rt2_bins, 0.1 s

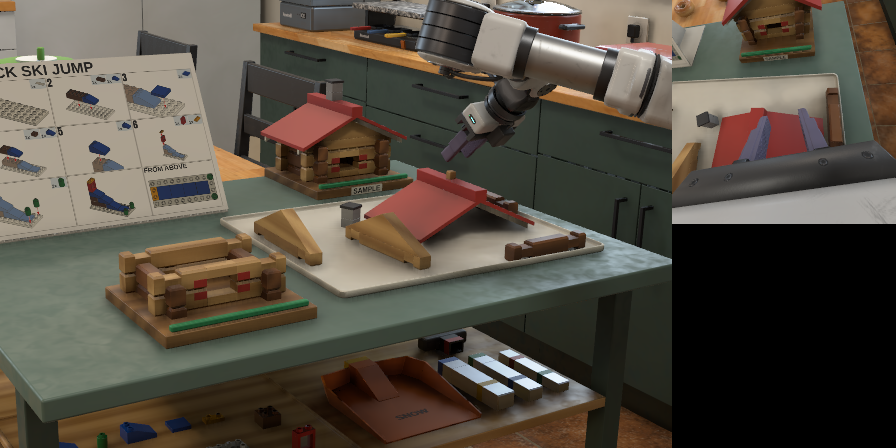R 789 -198 122, 70 -8 -71, -11 -99 1, 40. Base. Camera -302 1371 545, 63 -72 -28, -75 -66 2

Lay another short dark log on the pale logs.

0 129 111 121 128 127 118 162 128 128 128
